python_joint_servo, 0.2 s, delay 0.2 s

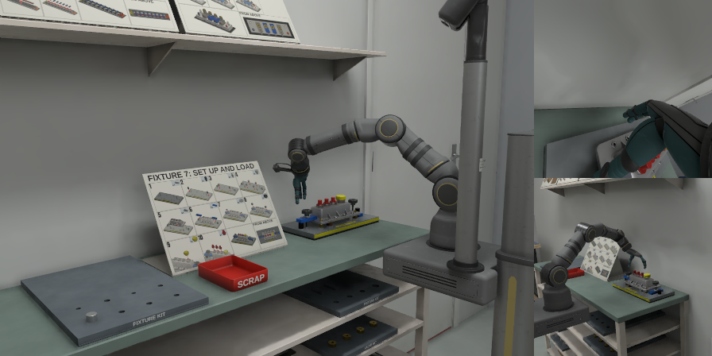R joints -7 43 23 69 -55 72 96, 599 103 113, 0 0 -100, 58 -81 -1, 81, tips 12 -11 103, 18 89 104, 3 90 105. Torso joints 536. Base. Camera -634 1307 463, 75 -64 -16, -65 -76 -1
arm.servo_j([-0.126, 0.746, 0.393, 1.197, -0.952, 1.250, 1.679])
arm.gripper.move(0.081)
arm.move_thumb(0.012, -0.011, 0.103)
arm.move_index(0.018, 0.089, 0.104)
arm.move_middle(0.003, 0.090, 0.105)
torso.move(0.536)
base.move(0.000, 0.000, 0.000)

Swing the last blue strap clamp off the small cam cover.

arm.servo_j([-0.172, 0.849, 0.360, 1.193, -0.988, 1.207, 1.796])
